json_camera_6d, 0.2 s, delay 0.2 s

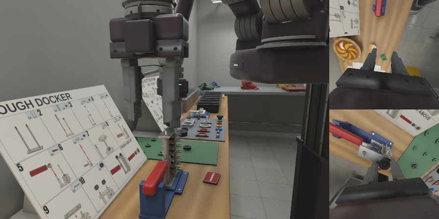R 20 35 626, 2 98 19, -38 -17 91, 37. L -17 3 312, 2 98 20, 96 4 -27, 42. Base. Camera 326, -2 -98 -19
{"right": {"position": [0.020, 0.035, 0.626], "rotation": [-0.924, 0.089, -0.371, -0.381, -0.168, 0.909], "gripper": 0.037}, "left": {"position": [-0.017, 0.003, 0.312], "rotation": [0.269, -0.195, 0.943, 0.963, 0.037, -0.267], "gripper": 0.042}, "base": [0.000, 0.000, 0.000]}

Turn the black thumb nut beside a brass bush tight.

{"right": {"position": [0.019, 0.034, 0.626], "rotation": [-0.924, 0.082, -0.373, -0.381, -0.166, 0.909], "gripper": 0.027}, "left": {"position": [-0.017, 0.003, 0.312], "rotation": [0.269, -0.195, 0.943, 0.963, 0.037, -0.267], "gripper": 0.042}, "base": [0.000, 0.000, 0.000]}
